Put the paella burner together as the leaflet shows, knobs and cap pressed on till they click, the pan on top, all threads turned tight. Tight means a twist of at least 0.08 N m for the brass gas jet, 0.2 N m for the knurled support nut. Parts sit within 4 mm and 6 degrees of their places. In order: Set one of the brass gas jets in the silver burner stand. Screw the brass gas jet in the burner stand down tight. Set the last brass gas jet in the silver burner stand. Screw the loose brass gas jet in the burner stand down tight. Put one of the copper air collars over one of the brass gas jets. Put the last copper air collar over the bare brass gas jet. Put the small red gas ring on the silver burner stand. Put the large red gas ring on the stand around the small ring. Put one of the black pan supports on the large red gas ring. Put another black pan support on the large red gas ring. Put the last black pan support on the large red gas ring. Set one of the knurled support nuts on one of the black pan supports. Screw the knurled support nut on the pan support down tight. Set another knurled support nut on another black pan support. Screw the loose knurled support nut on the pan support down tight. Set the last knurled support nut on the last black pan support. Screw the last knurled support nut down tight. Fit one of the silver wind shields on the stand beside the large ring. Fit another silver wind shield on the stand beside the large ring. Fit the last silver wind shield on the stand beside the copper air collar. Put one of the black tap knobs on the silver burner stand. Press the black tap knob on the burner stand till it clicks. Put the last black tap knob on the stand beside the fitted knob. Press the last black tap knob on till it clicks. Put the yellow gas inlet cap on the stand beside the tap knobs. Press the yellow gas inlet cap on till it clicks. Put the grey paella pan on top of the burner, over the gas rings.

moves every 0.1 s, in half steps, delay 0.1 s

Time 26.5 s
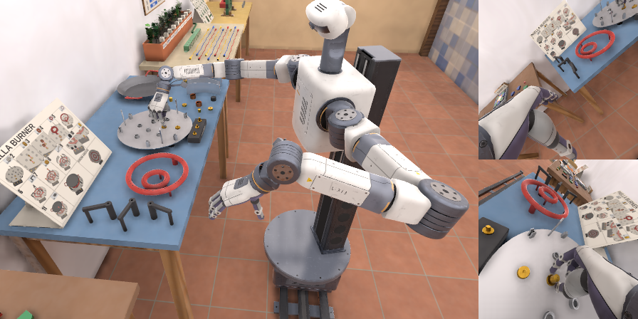C539 R408689559500600500465500406000t504537624i527556625m506545569r490541562l478540556e492640600 L498647383500600500598500481096t515512623i521394624m504394625r487393622l472396602e600617360

Rt510507499i496493498
Ri497494498
Rt510507498i497494497
Rt510508497
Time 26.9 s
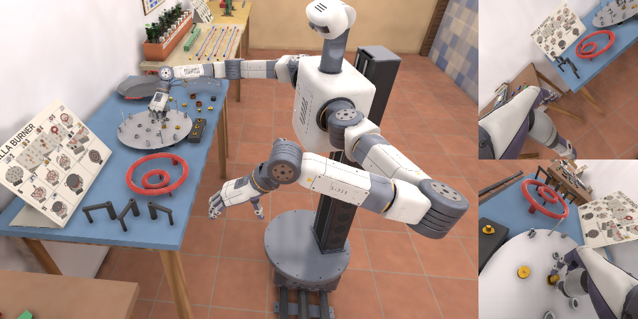C539 R408689559500600500465500406000t507537625i523556626m506545569r490541562l478540556e492640600 L498647383500600500598500481096t515512623i521394624m504394625r487393622l472396602e600617360

Rt510509497i496492497
Rt510510497i496492497
Rt509511496i496491496
Rt509512496i498490496
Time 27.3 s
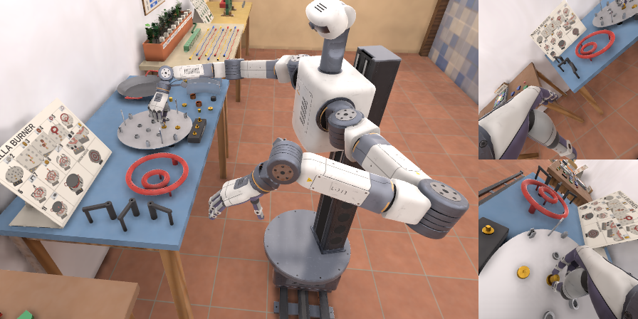C539 R408689559500600500465500406003t512534625i518559626m506545569r490541562l478540556e492640600 L498647383500600500598500481096t515512623i521394624m504394625r487393622l472396602e600617360

hold
Rt503499499i499502500
Rt502496499i499505500
hold
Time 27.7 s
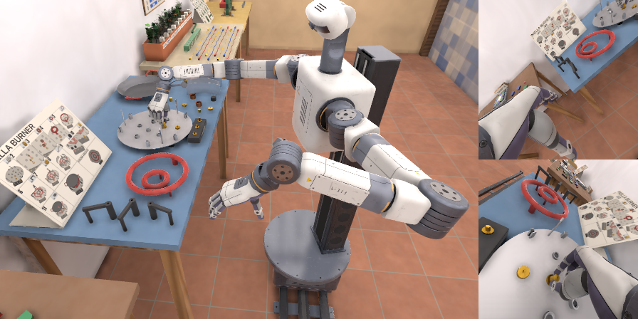C539 R408689559500600500465500406006t516532624i516562625m506545569r490541562l478540556e492640600 L498647383500600500598500481096t515512623i521394624m504394625r487393622l472396602e600617360

Rt496498500i503503500
R500502500t491501500i508499500
Rt487504500i511496500
Rt489506500i509494500
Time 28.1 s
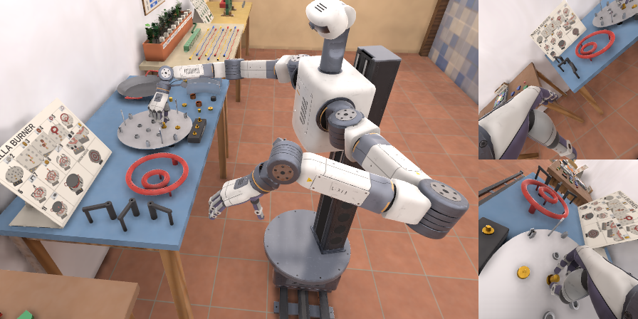C539 R408689559500600500465500406008t510531624i521563625m506545569r490541562l478540556e492640600 L498647383500600500598500481096t515512623i521394624m504394625r487393622l472396602e600617360

Rt497507500i504493499
Rt505510499i498491498
Rt509511499i495489497
Rt510508499i495492498
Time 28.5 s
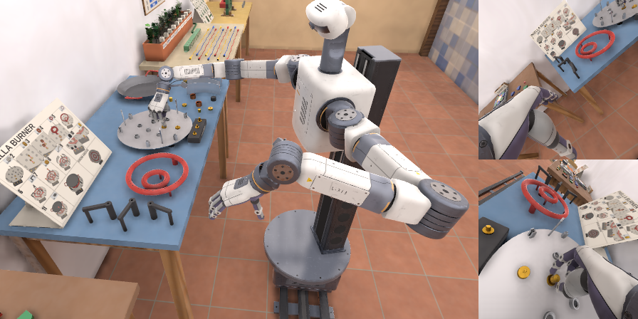C539 R408689559500600500465500406000t505538624i526555624m506545569r490541562l478540556e492640600 L498647383500600500598500481096t515512623i521394624m504394625r487393622l472396602e600617360

Ri496494498
Rt510507498
Ri497494497
Rt510509497i496493497
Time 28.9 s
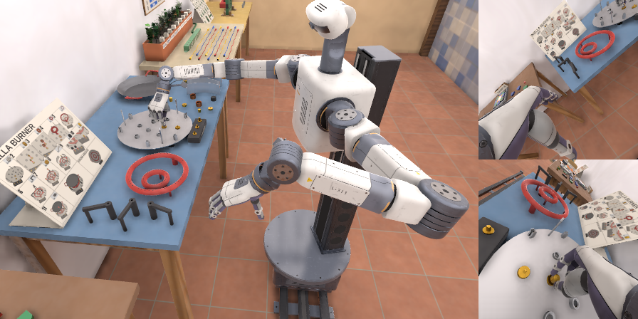C539 R408689559500600500465500406000t507536624i523556625m506545569r490541562l478540556e492640600 L498647383500600500598500481096t515512623i521394624m504394625r487393622l472396602e600617360

R500500500t510510497
Rt510511496i496492496
Ri497491496
Rt508512496
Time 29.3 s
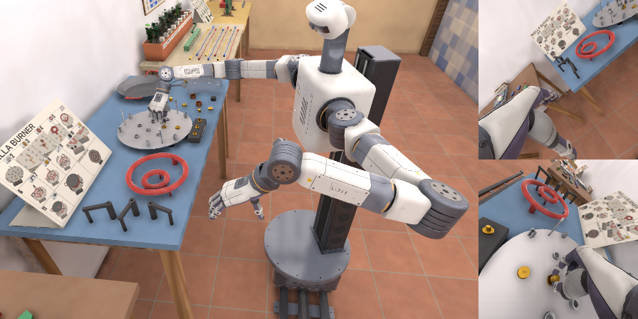C539 R408689559500600500465500406003t513534624i517559625m506545569r490541562l478540556e492640600 L498647383500600500598500481096t515512623i521394624m504394625r487393622l472396602e600617360

Rt503500499i498501500
Rt502497499i499503500
Rt502496500i499505500
Rt499497500i501503500
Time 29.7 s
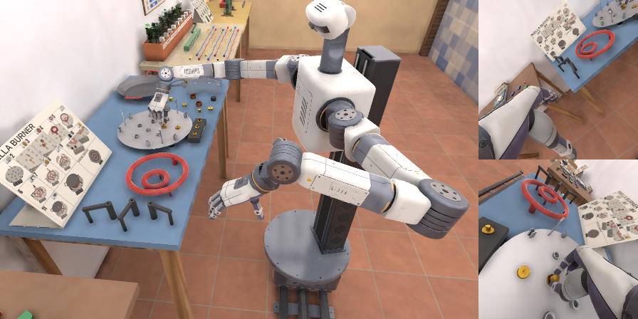C539 R408689559500600500465500406007t516531624i515562625m506545569r490541562l478540556e492640600 L498647383500600500598500481096t515512623i521394624m504394625r487393622l472396602e600617360

Rt493499500i506501500
Rt488503500i511497500
Rt488506500i511495500
Rt493507500i506494500
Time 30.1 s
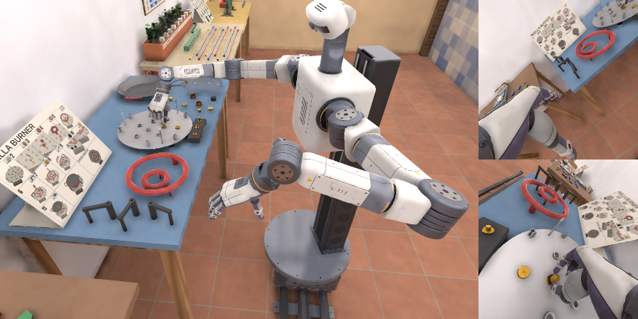C539 R408689559500600500465500406006t505532624i526561625m506545569r490541562l478540556e492640600 L498647383500600500598500481096t515512623i521394624m504394625r487393622l472396602e600617360

Rt502509500i500492499
Rt507511498i495489497
Rt509511498i494489497
Rt509507499i496494498
